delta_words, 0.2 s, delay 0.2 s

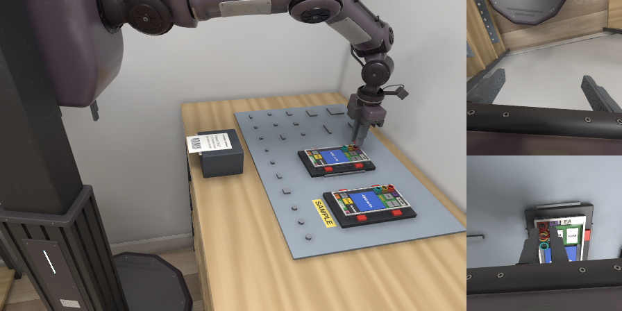R 368 527 793, 0 100 0, 20 0 -98, 14. L -480 538 917, 0 100 0, -100 0 9, 110. Base. Camera 588, 1 60 80, 100 -2 0

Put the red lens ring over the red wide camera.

R right 5 down 13 away 5 tipaway 0 close 2 L right 0 tipaway 0 B500500500
